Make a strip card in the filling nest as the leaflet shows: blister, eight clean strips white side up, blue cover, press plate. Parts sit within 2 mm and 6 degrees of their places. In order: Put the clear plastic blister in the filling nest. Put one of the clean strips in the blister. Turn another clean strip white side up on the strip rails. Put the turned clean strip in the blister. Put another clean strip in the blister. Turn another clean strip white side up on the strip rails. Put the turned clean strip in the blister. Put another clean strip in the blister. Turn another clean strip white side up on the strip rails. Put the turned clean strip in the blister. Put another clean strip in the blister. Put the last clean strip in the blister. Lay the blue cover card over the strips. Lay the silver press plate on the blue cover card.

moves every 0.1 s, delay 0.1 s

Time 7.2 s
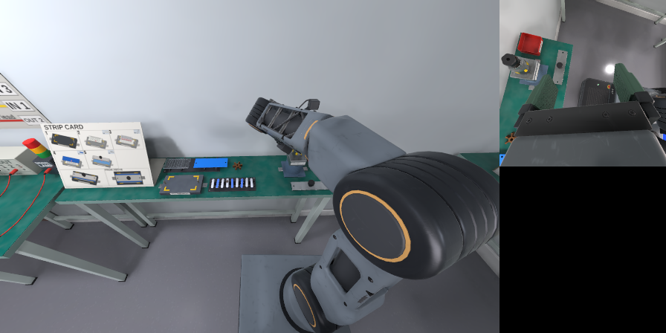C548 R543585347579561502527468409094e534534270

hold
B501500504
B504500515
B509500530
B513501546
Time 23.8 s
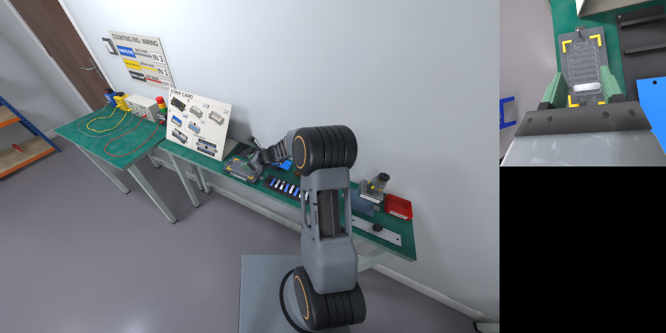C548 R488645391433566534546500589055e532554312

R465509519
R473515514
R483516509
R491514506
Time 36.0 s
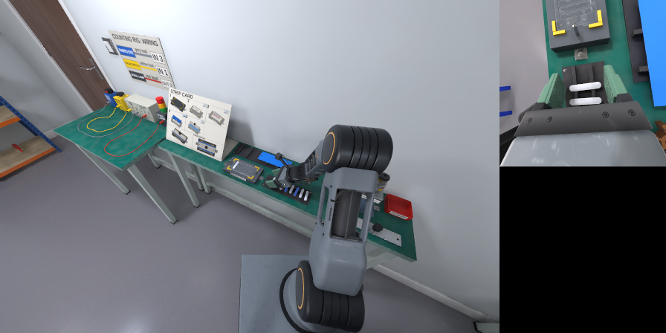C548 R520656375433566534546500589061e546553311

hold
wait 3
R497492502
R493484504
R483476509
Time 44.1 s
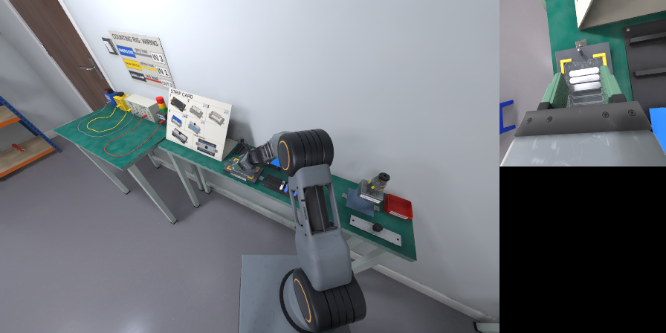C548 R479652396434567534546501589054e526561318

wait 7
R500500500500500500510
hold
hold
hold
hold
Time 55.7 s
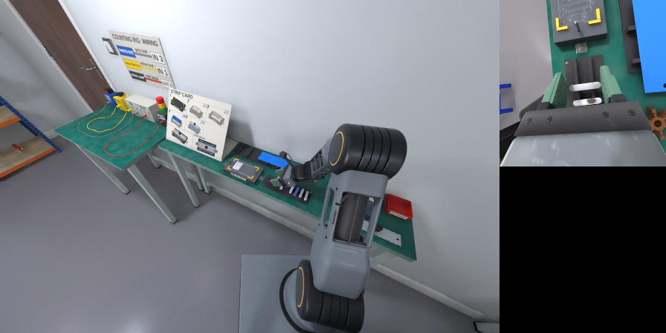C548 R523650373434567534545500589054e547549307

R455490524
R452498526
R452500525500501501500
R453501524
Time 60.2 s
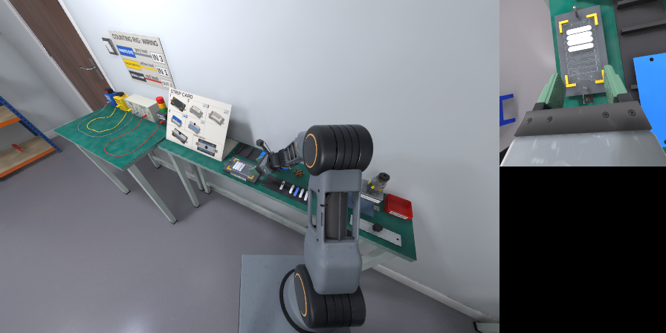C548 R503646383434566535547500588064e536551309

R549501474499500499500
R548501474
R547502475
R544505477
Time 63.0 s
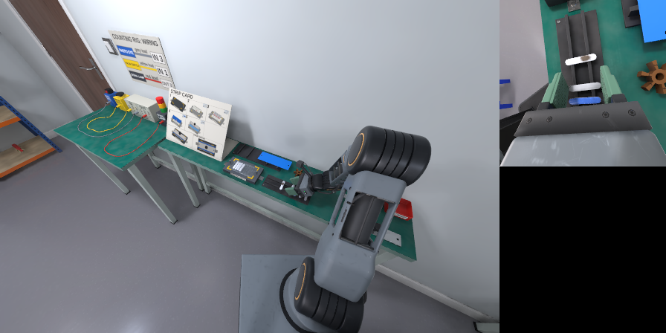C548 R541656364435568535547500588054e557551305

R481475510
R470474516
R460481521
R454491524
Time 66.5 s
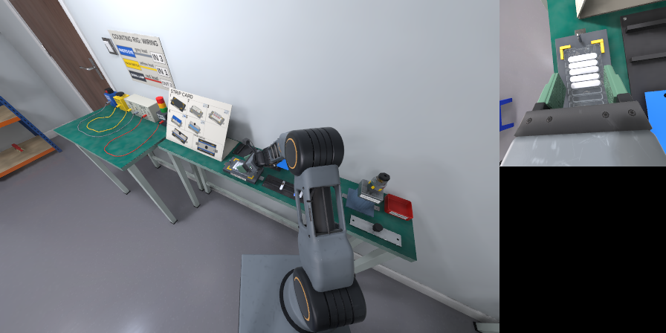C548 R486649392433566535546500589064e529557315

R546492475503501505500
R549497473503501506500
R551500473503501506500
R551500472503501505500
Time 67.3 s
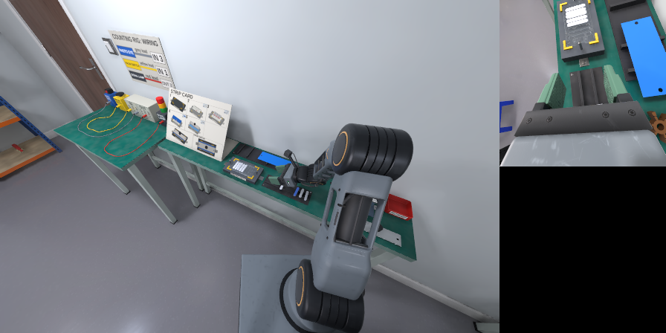C548 R528645370426550544551500586064e553549304

R540509478502501504500
R534513481502501503500
R526515486501500502500
R518514490
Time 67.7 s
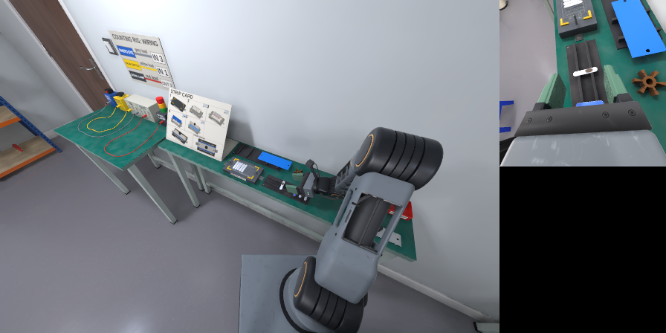C548 R542648362424546547552499585064e562551304

R510509495500500501500
hold
hold
hold
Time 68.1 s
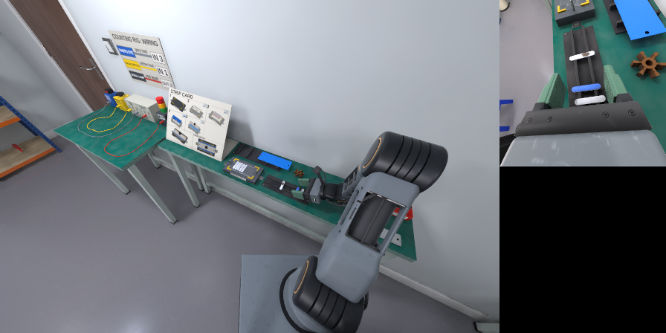C548 R547652359423544547552500585064e567554305

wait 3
R500503500
R499505501500499500500
R499507501
R499507501500499500488
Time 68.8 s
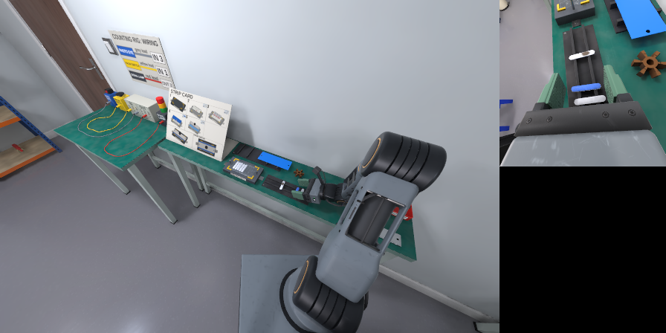C548 R547653360423544546552500586064e567555305

R500505501
hold
R500501500
hold
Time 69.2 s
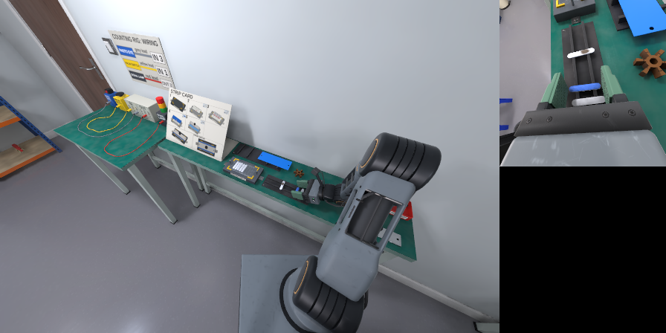C548 R547655360423544546551500586055e567557307

hold
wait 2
R500496500497500496500
R500492500495499492500
R500492500491499485500
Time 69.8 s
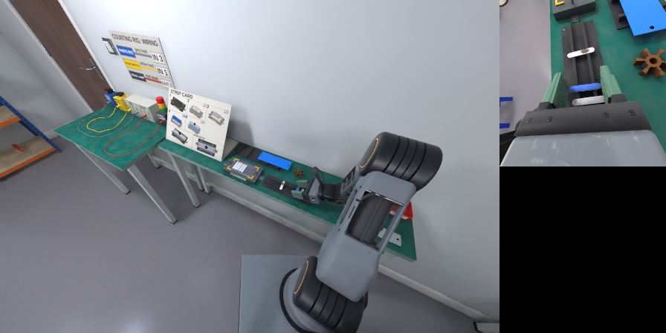C548 R547654360424548545551500586054e567556306

R500497500488499478500
R500500500486499474500
R500502500485499473500
R501503501485499473500
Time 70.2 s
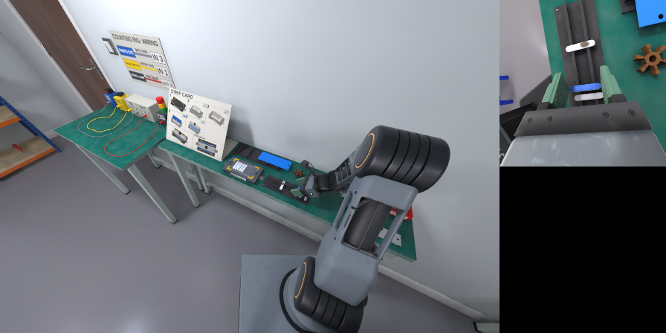C548 R547653360443576532549500587054e557547300

R501503501485499472500
R501502501485499472500
R501503500484499472500
R502503499484499472500
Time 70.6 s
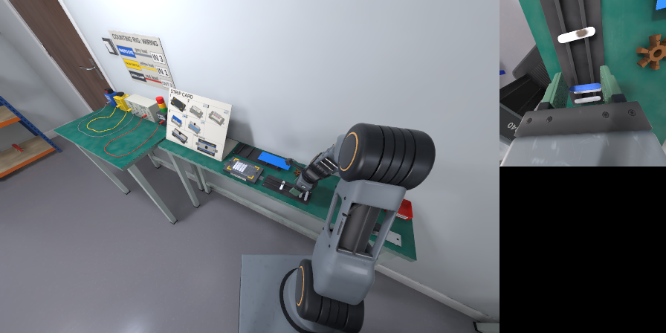C548 R547655360478597513548499588054e547544298

R503504499485499473500
R503504499486499475500
R503505499488500478500
R502508499492500486500
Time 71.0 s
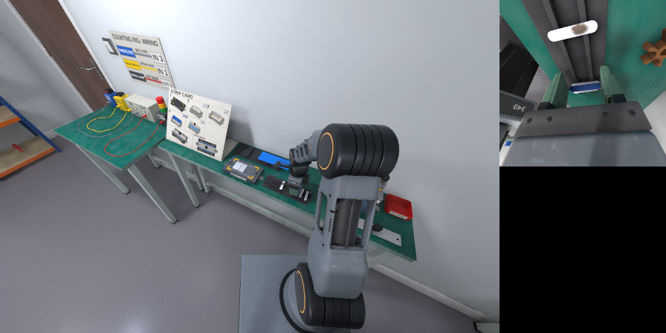C548 R548656360515599492546500589054e540547303

R500511499496500493500
R498509500
R497505501
hold
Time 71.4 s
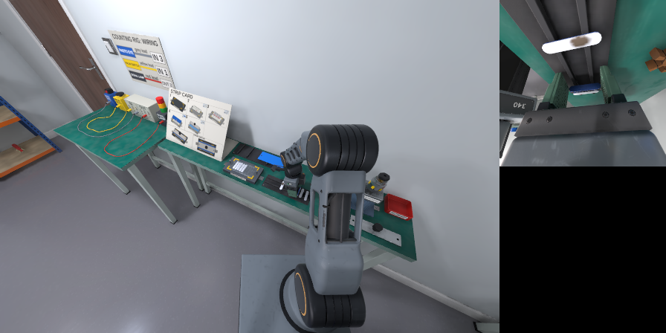C548 R548660360525596487547500589054e537550308

R499500501500500500507
R500500500
R500500500
hold
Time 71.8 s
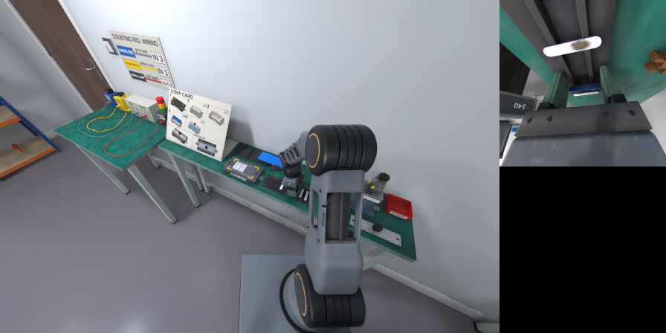C548 R547660360525596487547500589058e537550309

R500500500500500501500
R500498500502500504500
R500496500505500509500
R501494499508500515500
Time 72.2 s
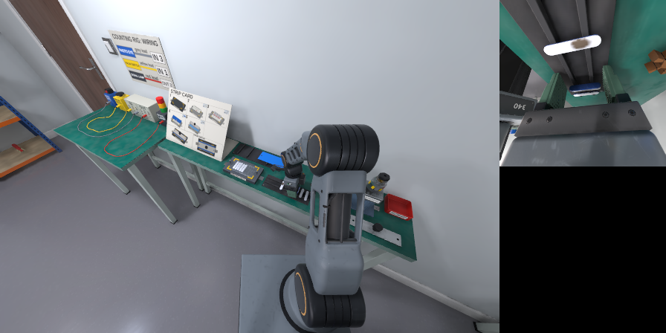C548 R547660360521597489546500589061e537550308

R501492499511500520500
R502491499513500524500
R503491498513500525483
R504493498513500526500
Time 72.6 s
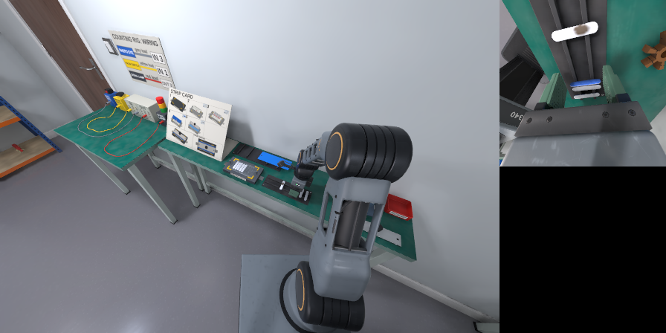C548 R548656359491600504546500589061e543545301

R504495498514500527500
R504497498514500526500
R504498498514500525500
R502499499512500522500
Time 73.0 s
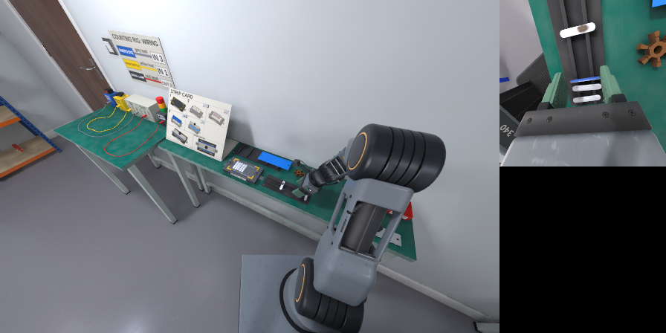C548 R549654359456587523546500589050e552545298

R500499501509500517500
R497500502506500511500
R494500503504500507500
R492500504503500505500
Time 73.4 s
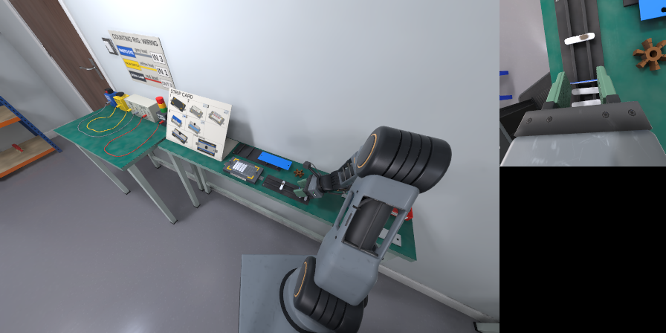C548 R549654359438572532546500589044e559548300

R492499504502500504520
R495500503501500503500
hold
R500500500
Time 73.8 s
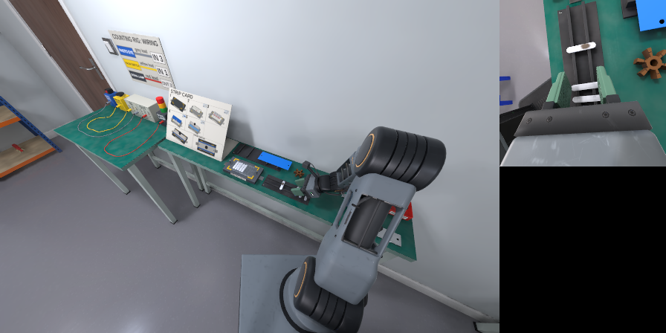C548 R547654360435568534546500589044e559549302

hold
hold
hold
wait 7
R500504501
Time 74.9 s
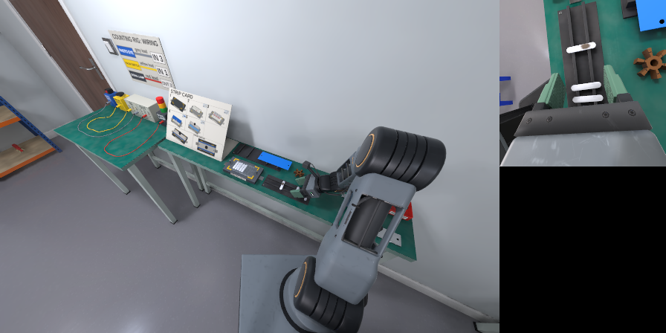C548 R547654360435568534546500589064e559549302

R500507501500499500489
R500506501
R500503500
R500501500
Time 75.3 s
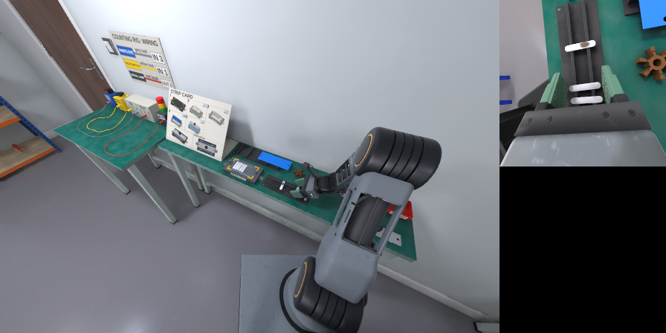C548 R547656361434568533545500589055e560551304

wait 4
R498493501
R494485504
R484477508
R475475513
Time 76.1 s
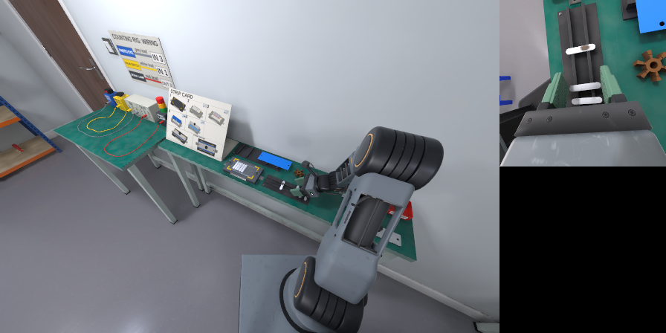C548 R546653361434568533545500589055e559549302

R465481518
R459489522
R455496524
R455498525
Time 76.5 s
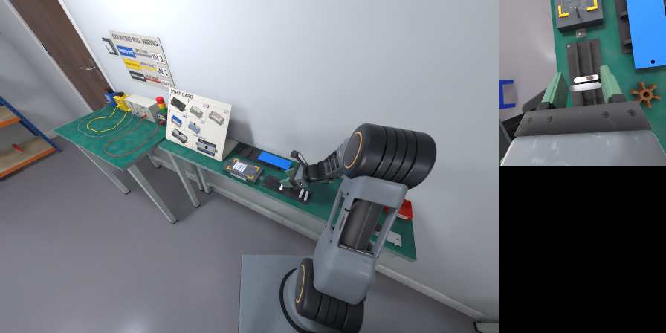C548 R532645368434568533545500589055e550546301

R455500524
R455500524
R455501524501501500500
R455500525
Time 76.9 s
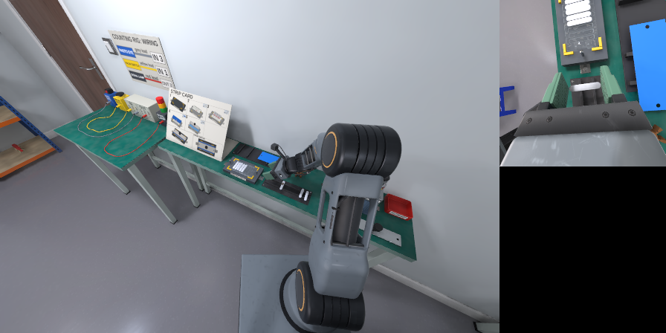C548 R511645379434568533545501589055e540549307

R457502523
R460504522
R467510518
R474515514
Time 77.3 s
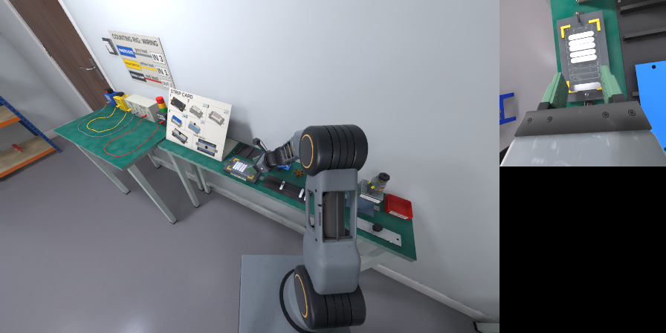C548 R495646387434568534546500589055e534552311

R484517509
R492514505
R497508502
hold
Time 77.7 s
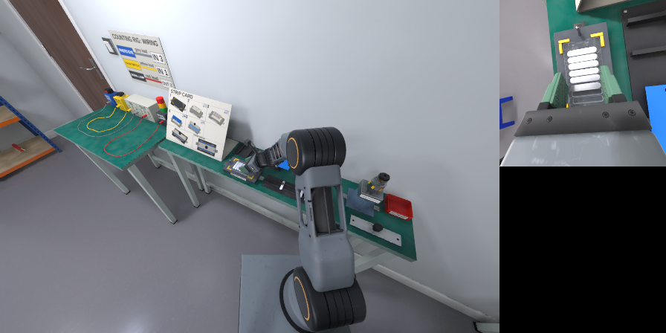C548 R487652391434567534546500589055e530558316

hold
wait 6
R501499500
R501498500
R501499501
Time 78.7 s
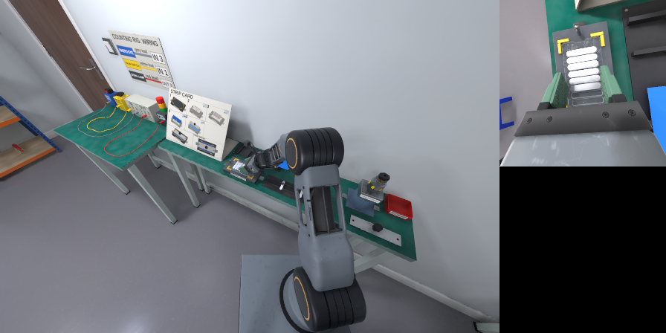C548 R487652391434567534546500589055e529558317

R499501501
hold
hold
hold
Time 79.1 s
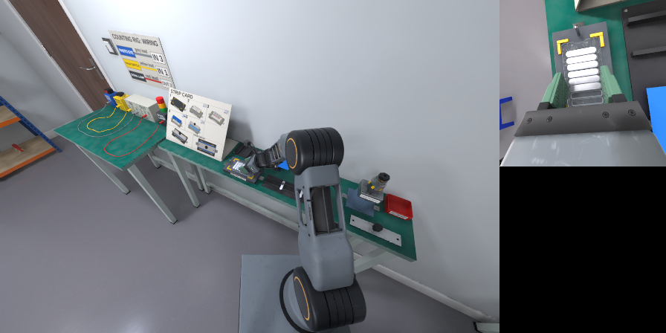C548 R487652392434567534546500589055e529558317

hold
hold
hold
hold
R500500500500500500510
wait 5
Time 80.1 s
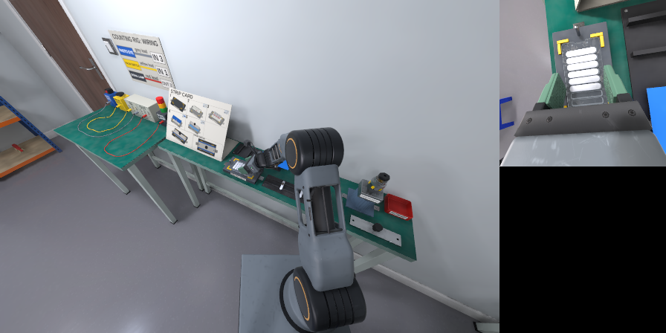C548 R487652392434567534546500589065e529558317

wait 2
R504493498
R510487495500501500500
R521484489
R532487483
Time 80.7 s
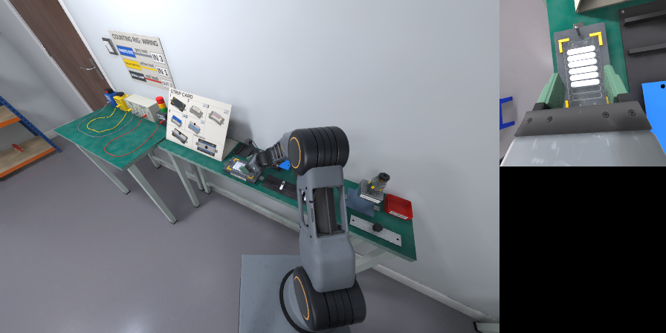C548 R489649390435567534547500589065e530556315

R541492479
R544497476499501500500
R545499475
R546500475
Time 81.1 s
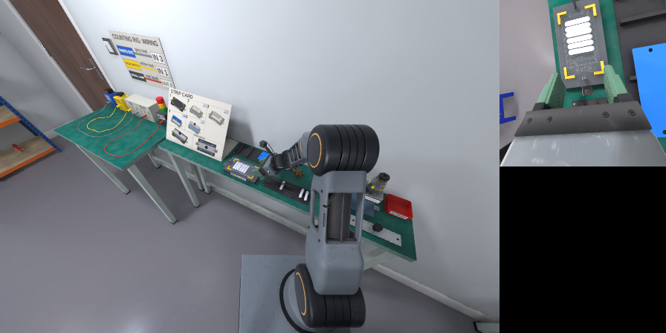C548 R506646381435567535548500588065e538550308

R546500476
R546501476500500500500
R546500476500501500500
R546501475
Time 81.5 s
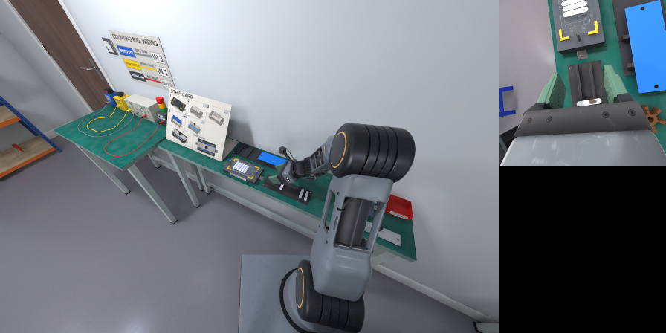C548 R526646372435567536548500588065e546547303

R543503477
R540506479
R535510482
R530514484
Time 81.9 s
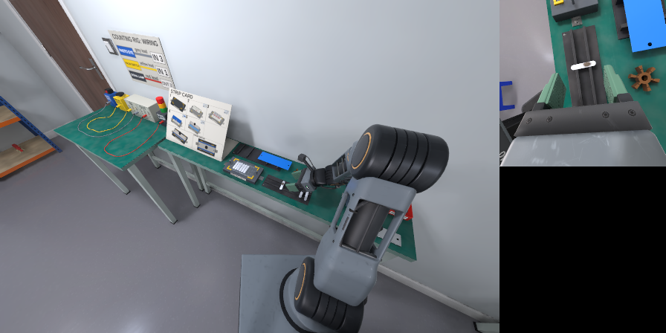C548 R543647363435567536549500587065e554546299

R522515488
R516512491
R508507495500501499500
hold
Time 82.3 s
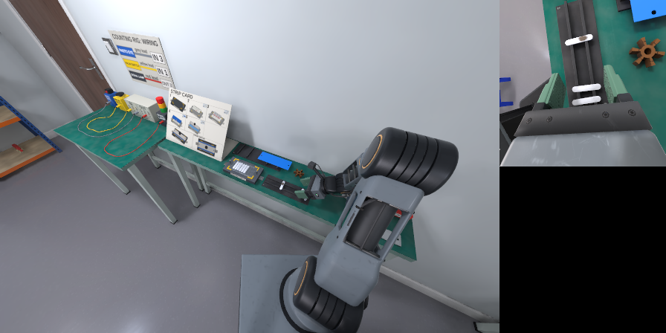C548 R552653358436567536549500587065e561548300

hold
hold
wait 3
R501503501
R500506501
